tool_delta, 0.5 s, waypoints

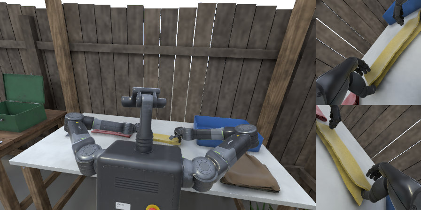R 174 607 931, 6 91 41, -25 -38 89, 44, tips 15 17 124, 21 76 126, 4 77 125, -12 77 121, -27 79 109. L -101 608 962, 5 91 41, -49 38 -79, 44, tips 15 -17 124, 21 -76 125, 4 -76 125, -12 -77 122, -27 -78 110. Base. Camera 641, 1 35 94, 100 -4 0

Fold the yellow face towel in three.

R503493497502501500501t500499500i500500500m500499500r500500500l500500500 L502506496498501500501t500500500i500500500m500500500r500500500l500500500 B500500500
